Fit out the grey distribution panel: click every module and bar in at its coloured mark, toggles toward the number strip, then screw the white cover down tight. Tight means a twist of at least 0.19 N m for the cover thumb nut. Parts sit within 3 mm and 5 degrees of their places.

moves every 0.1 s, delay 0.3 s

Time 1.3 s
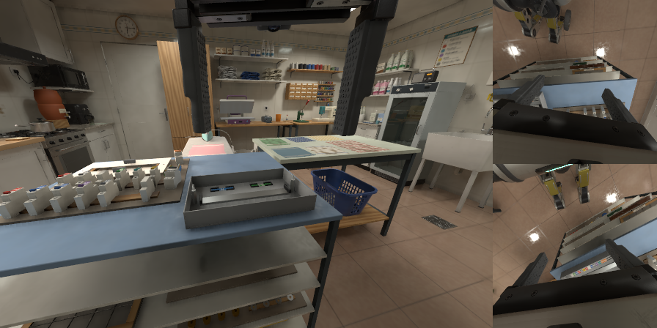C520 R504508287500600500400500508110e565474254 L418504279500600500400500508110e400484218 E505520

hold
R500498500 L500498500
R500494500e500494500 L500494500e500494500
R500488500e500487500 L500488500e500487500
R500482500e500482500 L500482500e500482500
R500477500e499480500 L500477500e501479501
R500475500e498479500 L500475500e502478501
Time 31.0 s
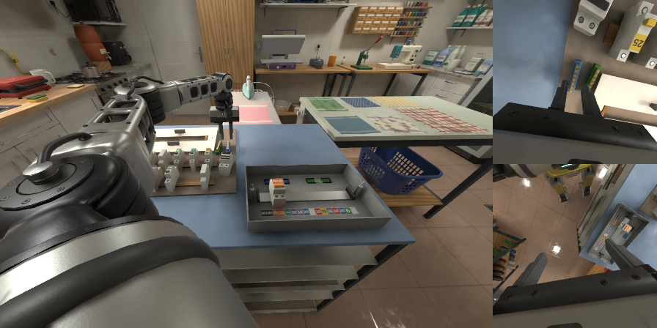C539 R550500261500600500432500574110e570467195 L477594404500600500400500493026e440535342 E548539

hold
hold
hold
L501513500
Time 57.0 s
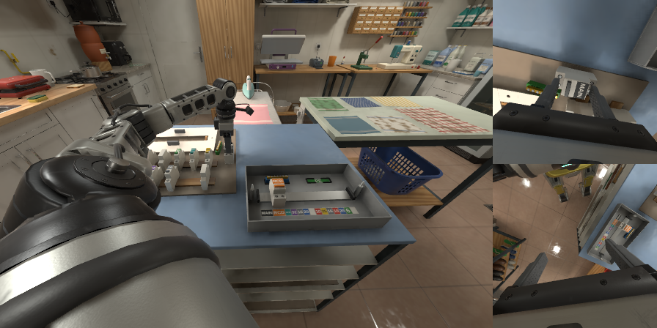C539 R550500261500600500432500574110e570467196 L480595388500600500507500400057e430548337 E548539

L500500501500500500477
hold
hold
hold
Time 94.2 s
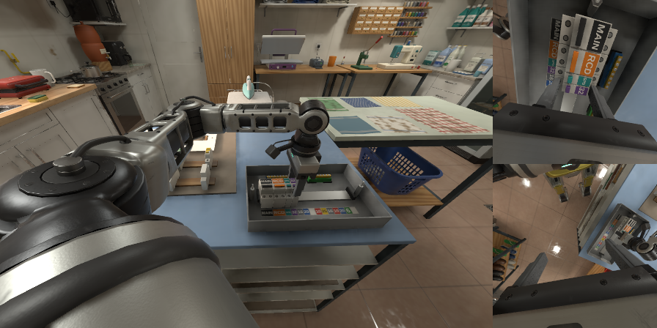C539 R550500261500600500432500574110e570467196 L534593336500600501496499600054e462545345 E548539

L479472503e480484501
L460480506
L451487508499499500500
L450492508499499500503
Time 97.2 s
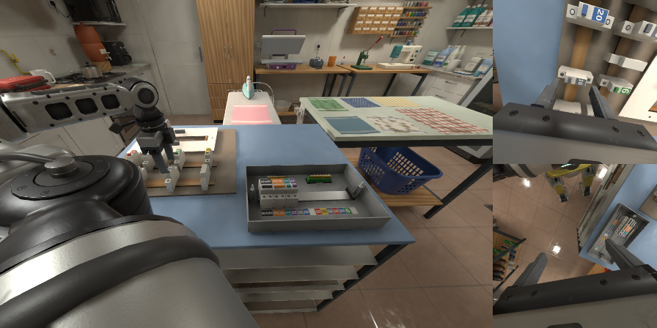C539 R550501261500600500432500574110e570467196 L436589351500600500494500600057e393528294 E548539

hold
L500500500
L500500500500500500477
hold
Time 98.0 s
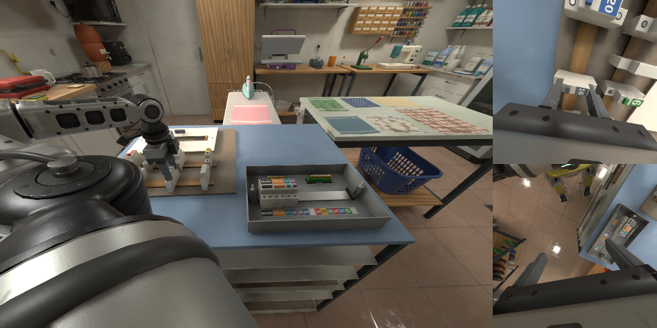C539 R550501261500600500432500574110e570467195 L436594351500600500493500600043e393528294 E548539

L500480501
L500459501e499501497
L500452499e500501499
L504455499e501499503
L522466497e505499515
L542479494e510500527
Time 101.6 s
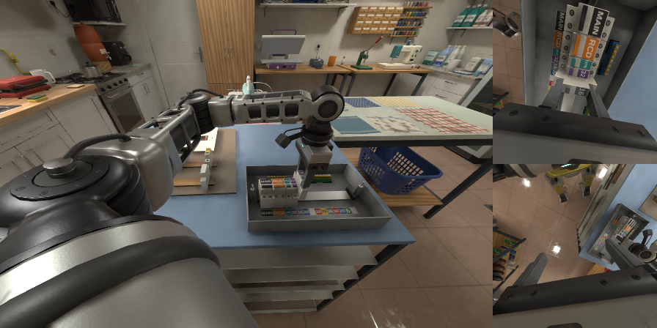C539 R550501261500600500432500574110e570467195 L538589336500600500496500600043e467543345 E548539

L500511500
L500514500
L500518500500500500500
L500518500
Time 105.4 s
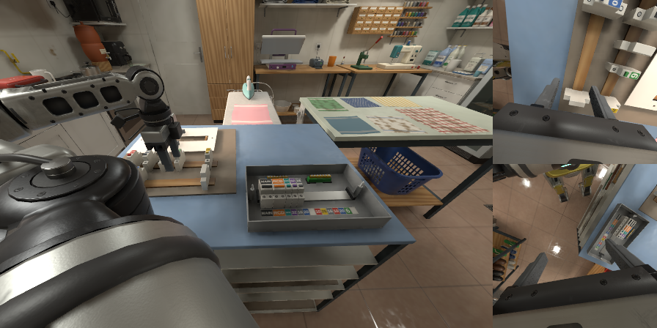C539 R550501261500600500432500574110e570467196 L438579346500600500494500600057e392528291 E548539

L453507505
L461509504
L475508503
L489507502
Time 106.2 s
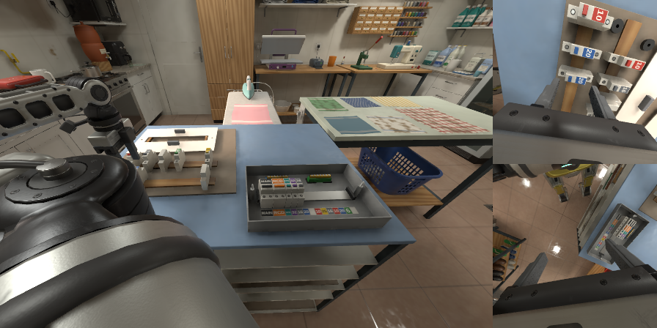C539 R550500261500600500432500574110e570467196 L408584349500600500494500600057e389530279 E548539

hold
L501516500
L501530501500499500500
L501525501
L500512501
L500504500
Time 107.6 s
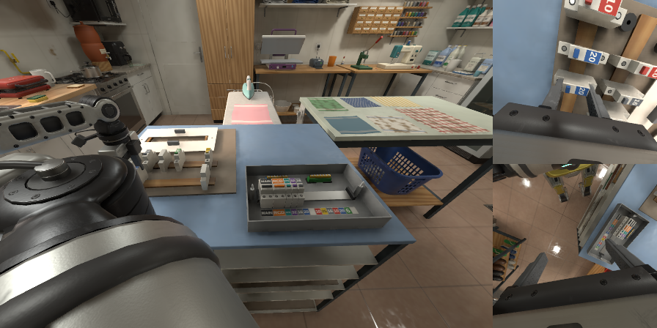C539 R550500261500600500432500574110e570467196 L408594349500600500493500600043e389531280 E548539

L500480500
L500459500e500494498
L500451499e500494499
L504455499
L522468498
L541481497
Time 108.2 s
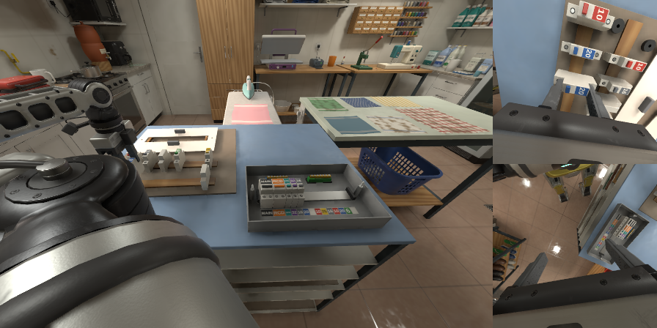C539 R550501261500600500432500574110e570467196 L408580349500600501493499600043e389530279 E548539

L550489496
L552493494
L552495494500501499500
L552496495
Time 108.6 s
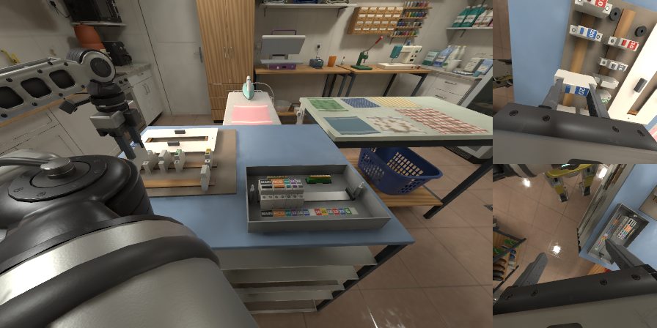C539 R550501261500600500432500574110e570467195 L423570348499600500493499600043e390527284 E548539

L552497495e512504535
L552498495
L552498495
L552498495
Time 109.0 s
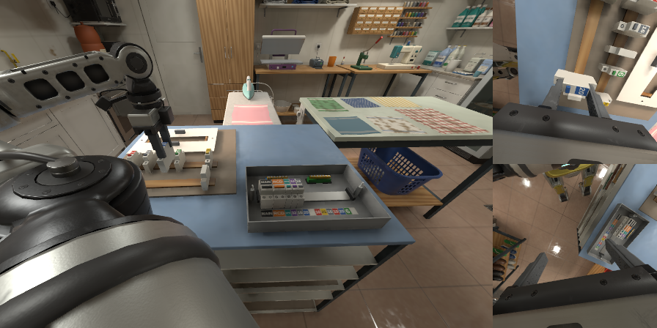C539 R550501261500600500432500574110e570467196 L446568345500600501494499600043e394526297 E548539

L552499495
L552500495
L552500495
L552500495
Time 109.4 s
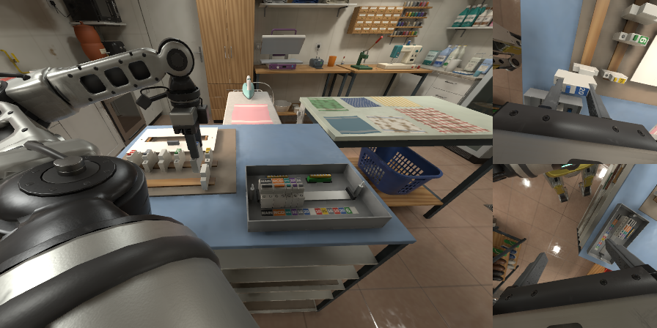C539 R550500261500600500432500574110e570467196 L470567343500600501494499600043e405529317 E548539

L552501495500501500500
L552501494e552510531
L552502494e553508524
L552502494500500499500e552504519
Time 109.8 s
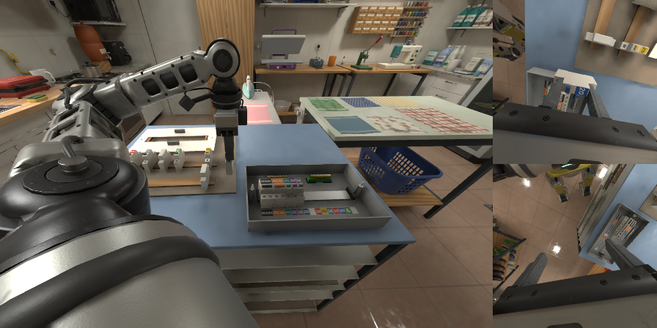C539 R550500261500600500432500574110e570467196 L493567341499600500494500600043e425536335 E548539

L553504494e548495514
L552504495e548490510
L551506495e547490506
L550508495e546494503
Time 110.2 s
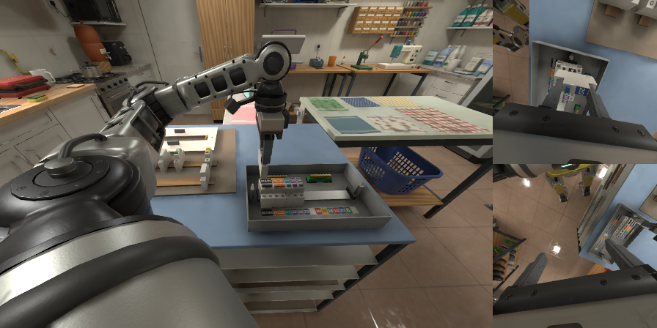C539 R550500261500600500432500574110e570467196 L519568339499600500495500600043e448536344 E548539

L544510496e540499500
L535512497e532503498
L521510498
L509507499
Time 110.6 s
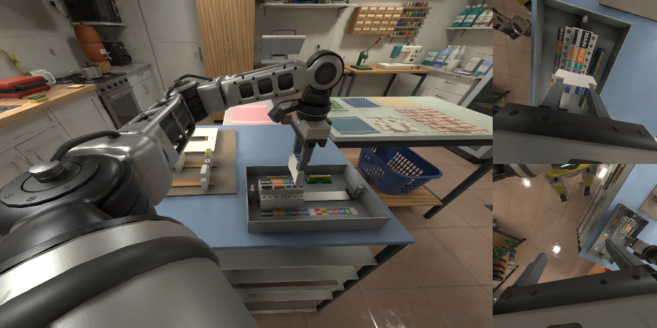C539 R550501261500600500432500574110e570467195 L538572337499600500494500600043e468535346 E548539

L502504499500501500500
L500502500500501500500
L500500500
hold
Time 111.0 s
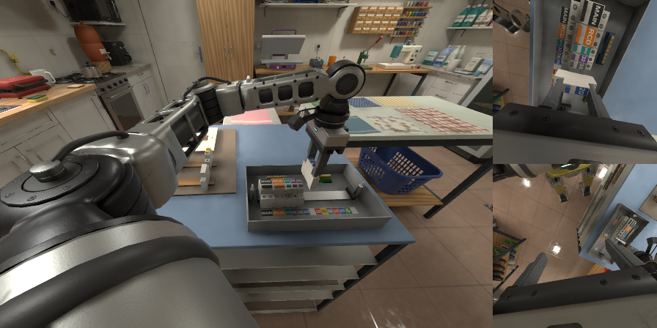C539 R550500261500600500432500574110e570467196 L544575336500600500495500600043e474535345 E548539

hold
L499519500
L498537500
L497537500
L498527500
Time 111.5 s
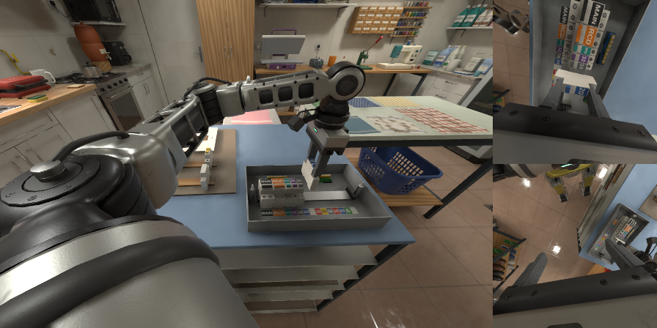C539 R550500261500600500432500574110e570467196 L544579337500600500495500600043e473537345 E548539

L499519500
L500513500
L500511500
L500511500
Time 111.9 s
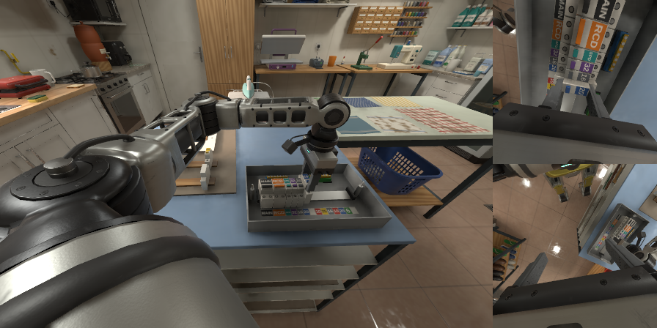C539 R550500261500600500432500574110e570467196 L543592336500600500495500600043e472543345 E548539

L500514500
L500518500
L500518500
L500517500
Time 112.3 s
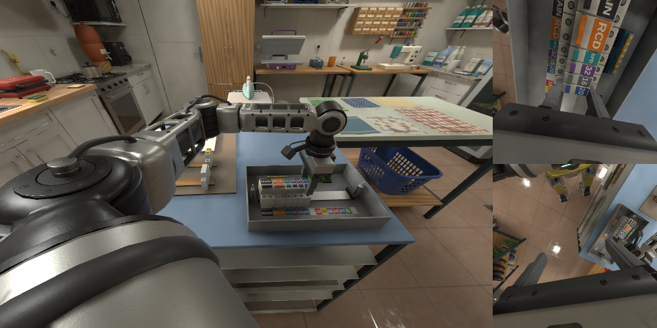C539 R550501261500600500432500574110e571467196 L543594337500600501495499600043e472544345 E548539

L500508500
L500499500e497495501
L500497500
hold
hold
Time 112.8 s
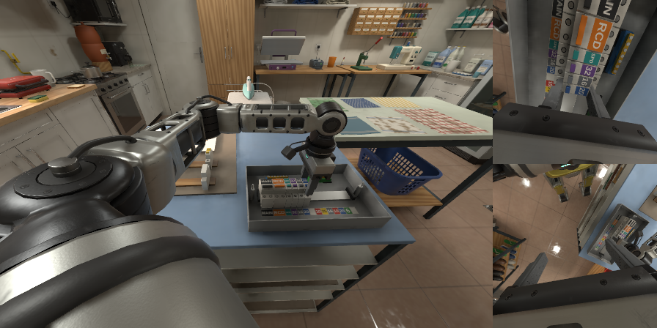C539 R550501261500600500432500574110e570467196 L543594337500600501495499600043e472543345 E548539

hold
L500497500500500500511
hold
hold
hold
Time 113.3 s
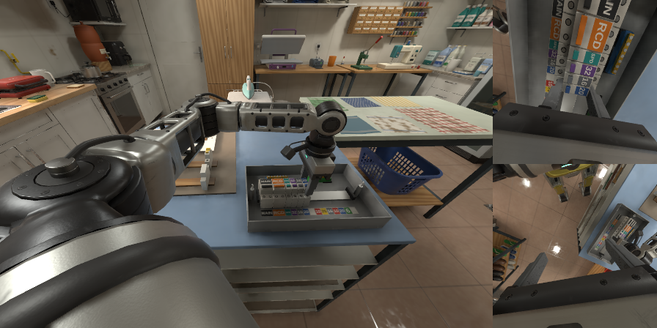C539 R550500261500600500432500574110e570467195 L543594336500600501495499600043e471543345 E548539

L500498500
L500484500
L497470500
L479470504
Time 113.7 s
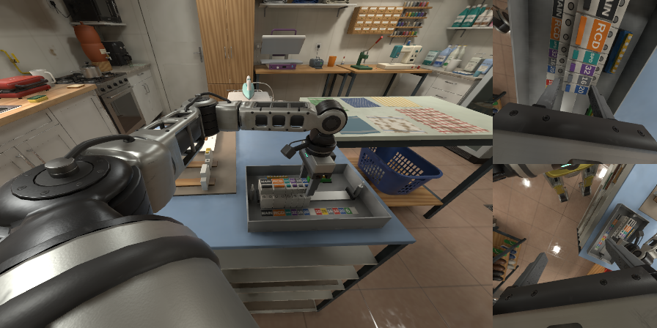C539 R550501261500600500432500574110e570467195 L543593336500600501495499600054e471542345 E548539

L459478509
L449486511
L447492511499500500503
L447496511
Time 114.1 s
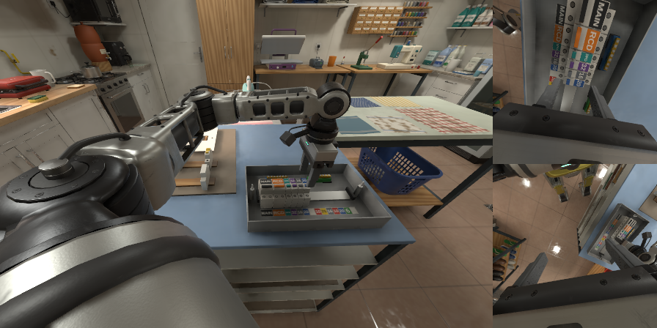C539 R550501261500600500432500574110e570467196 L536582338500600501495499600054e463538346 E548539

L447497511
L446498511500499501500
L446500511
L447502511
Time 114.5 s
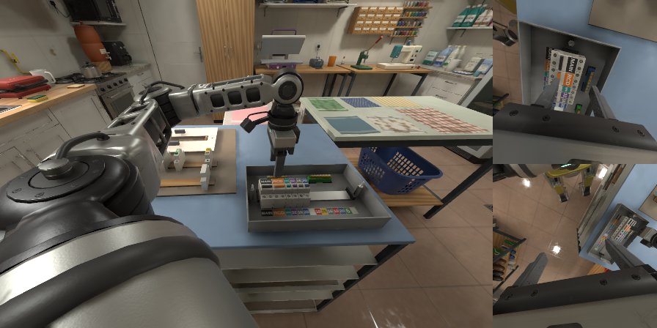C539 R550501261500600500432500574110e570467196 L513579342501600500495500600057e439537342 E548539

L448503511
L447505511
L448507511
L454510510e470497469
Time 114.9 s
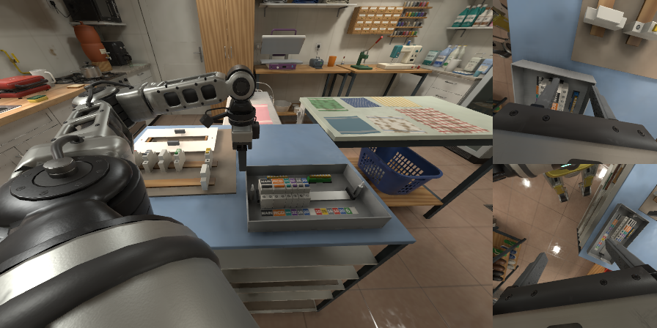C539 R550501261500600500432500574110e570467196 L489579347500600500494500600057e417534330 E548539

L464512508
L478512505
L490510502
hold
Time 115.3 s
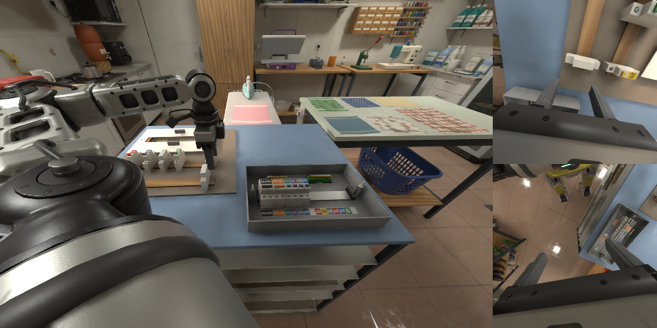C539 R550500261500600500432500574110e570467196 L468582351500600500494500600057e404532316 E548539

L500501500
hold
hold
hold
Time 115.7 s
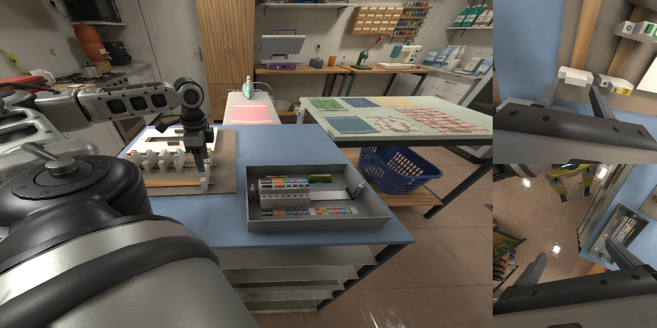C539 R550500261500600500432500574110e570467196 L464586352500600500494500600057e402531314 E548539

L501514501500499500500
L501525501
L501521501500499500500
L500511501
L500505500
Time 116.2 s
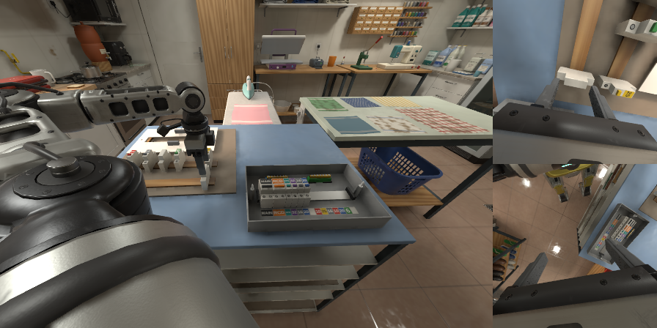C539 R550500261500600500432500574110e570467195 L464592352500600500493500600057e403531314 E548539

hold
hold
L500499500500500500477
hold
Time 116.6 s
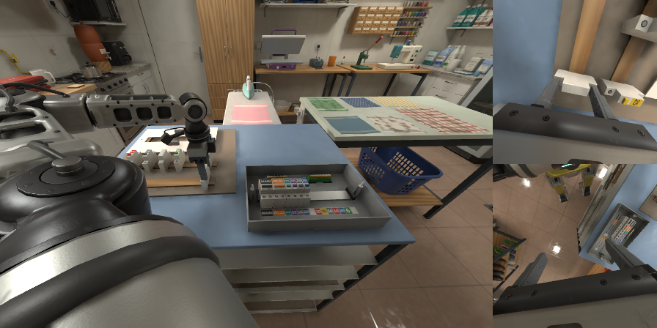C539 R550500261500600500432500574110e570467196 L464594353500600500493500600057e403531315 E548539

L500500500
hold
hold
hold
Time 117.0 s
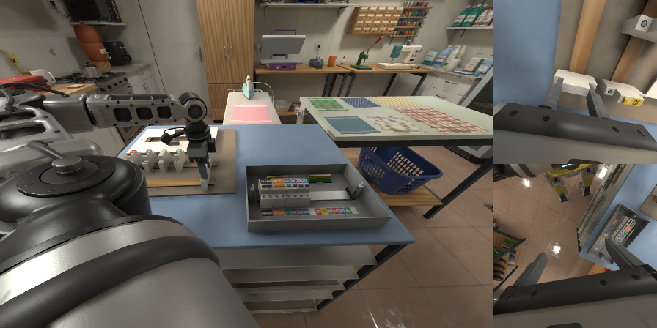C539 R550500261500600500432500574110e570467196 L464594353500600500493500600043e403531315 E548539

L500480500
L500459500
L500452500
L503455499
L520466496
L538478493
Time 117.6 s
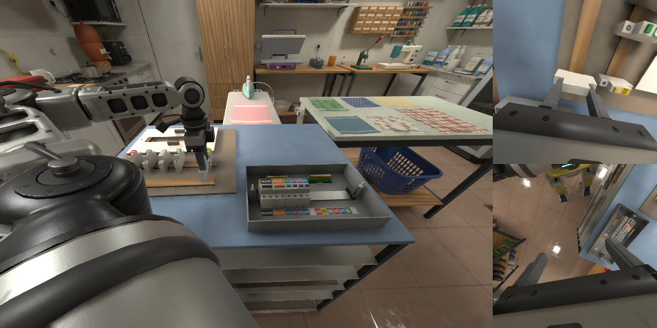C539 R550500261500600500432500574110e570467196 L464580353500600500493500600043e403531315 E548539

L548487491
L550492490500501500500
L550495490
Re501500500 L550497490e543502528
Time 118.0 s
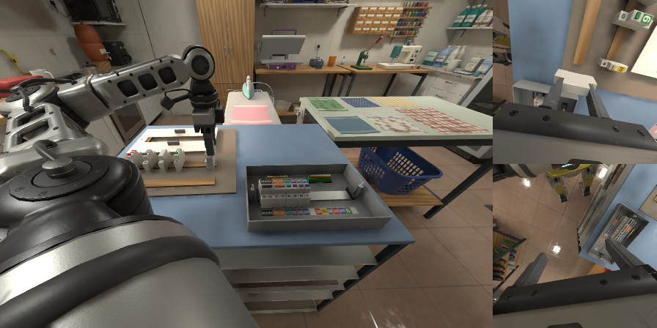C539 R550500261500600500432500574110e570467196 L478569350500600500493500600043e413532326 E548539

L550498490
L550499490
L550501490
L550502490500501499500
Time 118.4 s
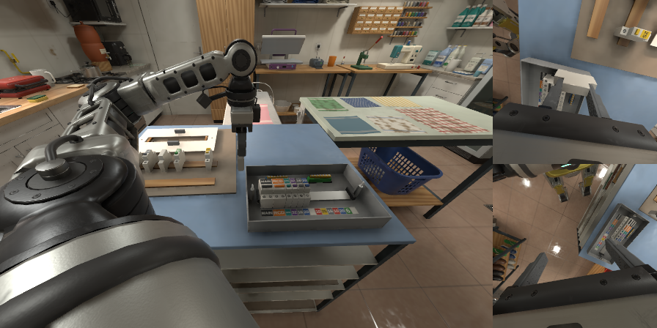C539 R550501261500600500432500574110e570467196 L500567346499600500494500600043e432534339 E548539

L550503490
Re500500501 L550504490e546492505
L549506491e544491502
Re500500500 L547508491e544497499
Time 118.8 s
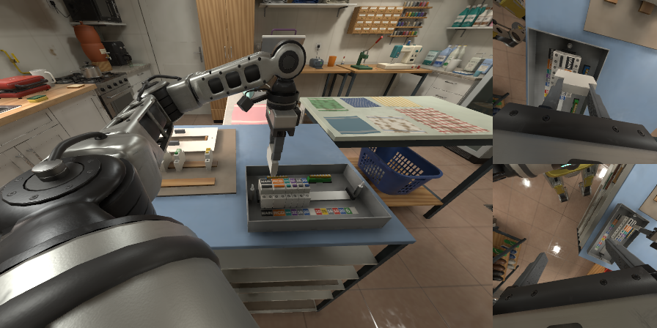C539 R550501261500600500432500574110e570467196 L523568341500600500495500600043e454535345 E548539

L540512492500501500500e537503497
L531513494e528505496
L518512496e514503497
L507509499
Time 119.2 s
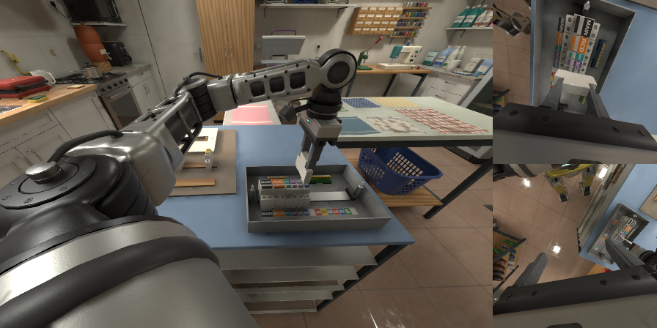C539 R550501261500600500432500574110e570468196 L543572338499600500495500600043e474533345 E548539

L502504500
hold
L500500500
hold
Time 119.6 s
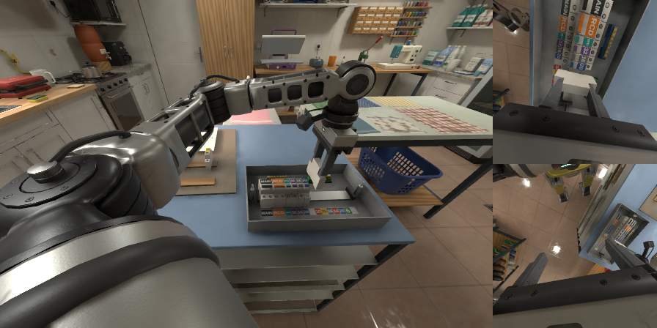C539 R550501261500600500432500574110e571467196 L548576337500600500495500600043e478534344 E548539

hold
L499519500500500499500
L498537500
L498538500
L499528500
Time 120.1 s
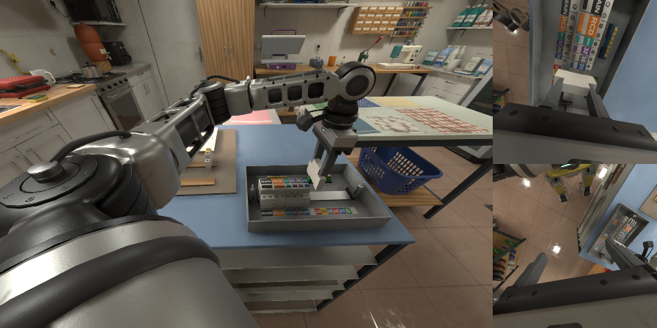C539 R550501261500600500432500574110e570467196 L548579337500600500495500600043e477536345 E548539

L499519500
L499513500
L500511500
L500512500
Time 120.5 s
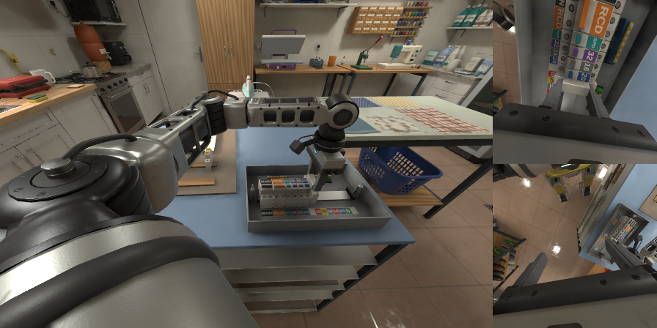C539 R550501261500600500432500574110e570467196 L547593337500600500495500600043e476542345 E548539

L500515500
L500519500
L500520500
L500518500
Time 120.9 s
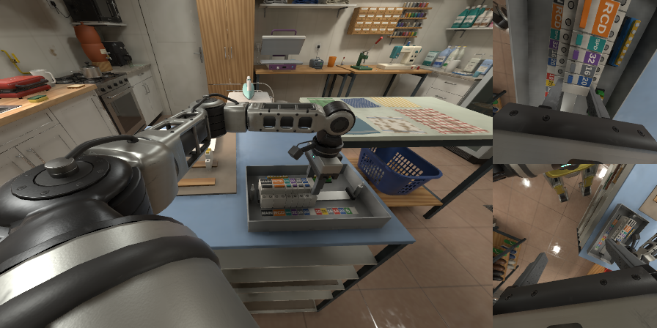C539 R550501261500600500432500574110e571468196 L548594337501600501495499600043e476543345 E548539

L500509500
L500500500
L500498500
L500497500
hold
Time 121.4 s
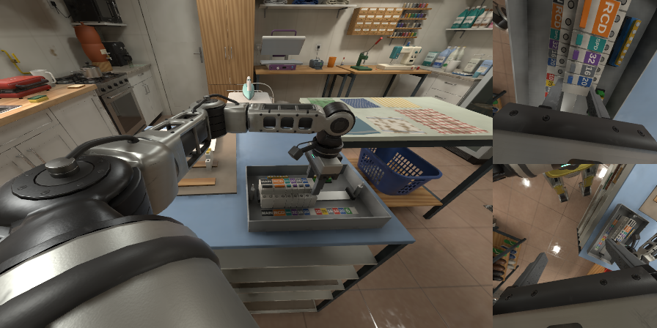C539 R550501261500600500432500574110e571468196 L548594337501600500495500600043e476543345 E548539

hold
L500497500500500500511
hold
hold
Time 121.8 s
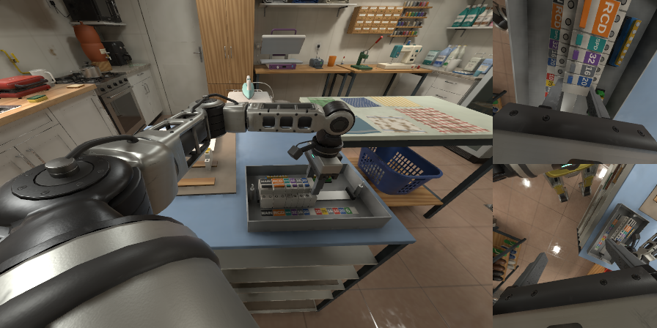C539 R550500261500600500432500574110e570467196 L547594337501600500495500600043e475543344 E548539

hold
L500498500
L500484500
L497470500e498484502
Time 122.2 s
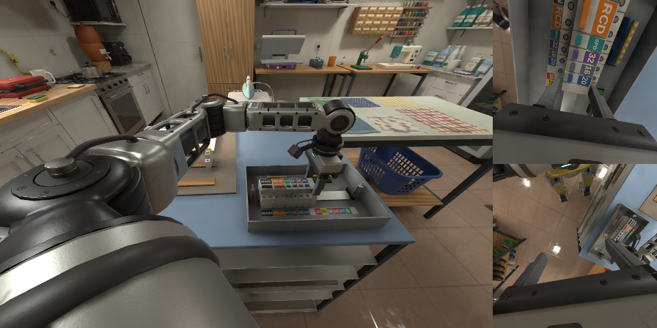C539 R550501261500600500432500574110e570467196 L547593337501600500495500600054e475543344 E548539

Re500500500 L479473504
L460483510
L450490513
L449494512
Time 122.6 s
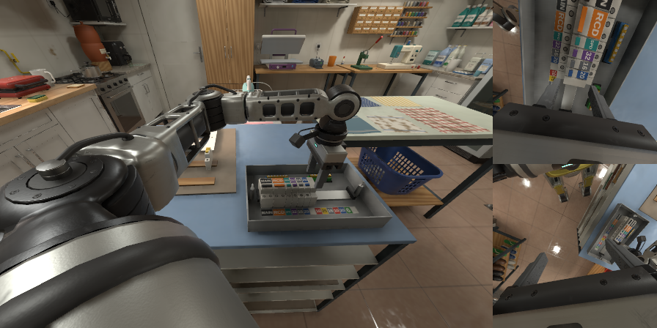C539 R550500261500600500432500574110e570467196 L543583337501600501495499600054e472537346 E548539

L450495512
L450496512
L449497512500499501500
L449497512500499501503
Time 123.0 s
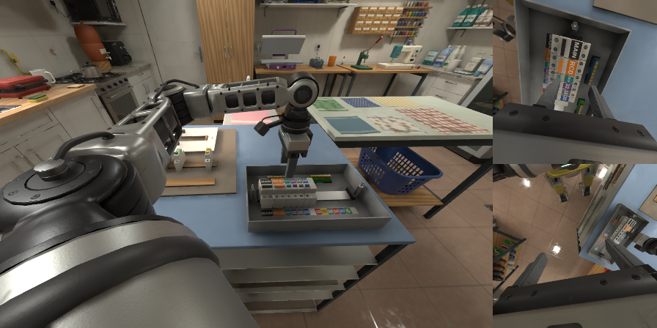C539 R550501261500600500432500574110e570467196 L521580343501600500495500600054e450536345 E548539

L450498512
L450498512
L450498513
L450499513
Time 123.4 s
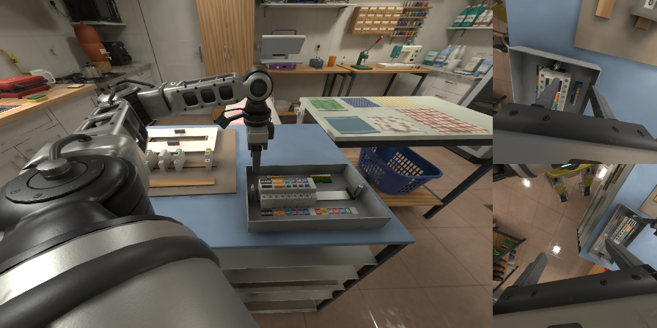C539 R550501261500600500432500574110e570467196 L499579348501600501495499600057e428535337 E548539

L450500512
L450499512
L449499513e474499471
L449500513e478499471
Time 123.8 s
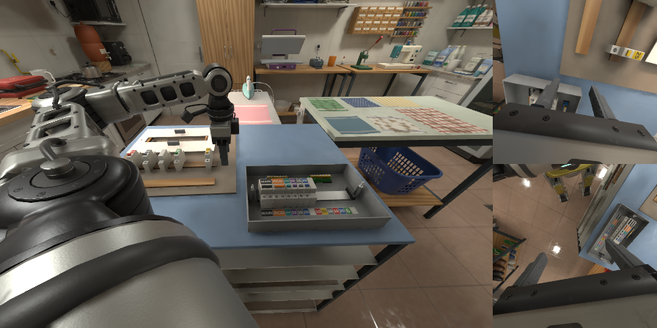C539 R550501261500600500432500574110e571467196 L476578353501600500495500600057e410533324 E548539

L450501512e481497472
L450501512e484499475
L450500512500499501500
L449501512
